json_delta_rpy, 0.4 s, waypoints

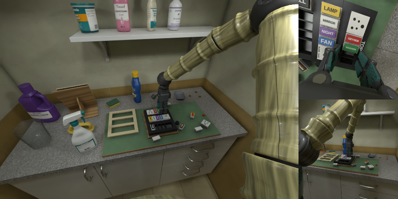R 722 -277 86, 0 1 -100, 100 -9 -1, 54. Base. Head -15 38. Camera 136 -23 658, 76 -21 -61, -27 -96 0

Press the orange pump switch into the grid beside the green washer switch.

{"arm": {"position": {"x": -52.3, "y": -137.8, "z": 11.3}, "rotation": {"roll": -0.1, "pitch": 0.2, "yaw": -22.2}}}
